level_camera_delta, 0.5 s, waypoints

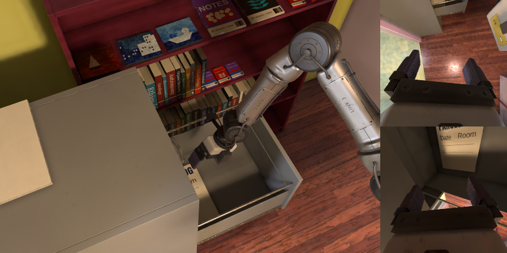R 47 1141 529, -47 85 -22, 77 52 38, 94. L 344 587 -121, -26 81 52, 97 22 14, 94. Camera 2020, 0 87 50, 100 0 0

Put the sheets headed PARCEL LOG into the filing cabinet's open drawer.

R501479498499500500500 L500500500
